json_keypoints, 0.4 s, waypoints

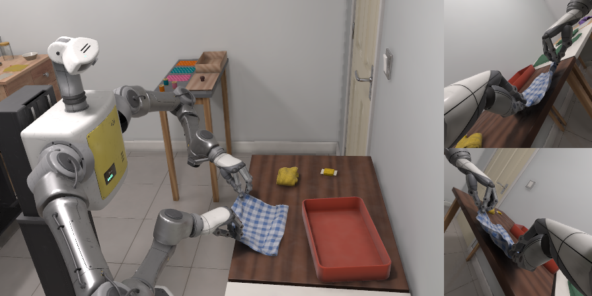R 490 -61 840, 39 29 -88, 70 53 48, 0, tips 18 46 132, 28 50 134, 5 51 136, -11 52 131. L 491 153 840, 39 -29 -88, -70 53 -48, 0, tips 19 -51 133, 29 -59 137, 6 -71 133, -11 -58 131. Base. Camera 670 -1062 1681, -17 86 -47, 99 15 -8
{"right": {"points": [443.3, -95.5, 945.0, 482.7, -66.0, 835.1, 496.6, -55.4, 844.7], "thumb": [17.9, 45.5, 132.0], "index": [27.7, 49.7, 134.3], "middle": [5.3, 51.3, 135.5], "ring": [-11.1, 51.7, 130.9]}, "left": {"points": [444.7, 187.9, 945.3, 484.1, 158.7, 835.3, 498.1, 148.2, 845.0], "thumb": [18.7, -51.0, 133.3], "index": [28.7, -58.9, 137.1], "middle": [6.3, -71.2, 133.2], "ring": [-11.3, -58.3, 131.2]}, "base": [0.0, 0.0, 0.000]}

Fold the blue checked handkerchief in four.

{"right": {"points": [446.3, -93.5, 951.3, 483.9, -65.9, 840.3, 498.0, -55.2, 849.6], "thumb": [18.9, 61.6, 125.0], "index": [20.6, 37.5, 128.6], "middle": [5.6, 44.5, 131.9], "ring": [-11.1, 52.0, 131.3]}, "left": {"points": [447.1, 186.0, 952.1, 484.0, 158.5, 840.9, 498.2, 147.7, 850.0], "thumb": [21.2, -73.3, 122.6], "index": [20.1, -36.6, 127.4], "middle": [6.4, -71.8, 133.1]}, "base": [0.0, -0.1, 0.000]}
